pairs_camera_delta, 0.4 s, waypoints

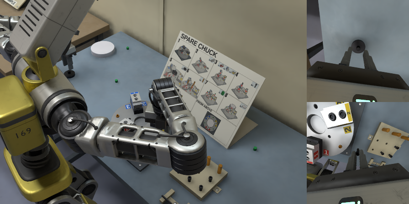R 33 112 1196, 2 74 68, 97 15 -18, 10. L -395 -172 1627, 0 73 68, 70 49 -53, 34. Base. Camera 1032, -1 -74 -68

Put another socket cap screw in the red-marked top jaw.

R: position x=-89 y=-63 z=+9 rotation rx=-0.3 ry=-20.3 rz=-17.8 grip=-10 | L: position x=+0 y=+0 z=+0 | base forward=+0 left=+0 turn_left=+0.0
